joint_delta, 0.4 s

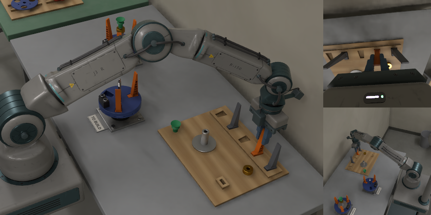R joints 3 62 -33 59 31 67 -33, 699 -206 76, 0 0 -100, 1 -100 0, 16. Torso joints 552. Base. Camera -85 -939 1113, 38 64 -67, 88 -48 4

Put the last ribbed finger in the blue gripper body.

R494465497503485529498484 B500500500
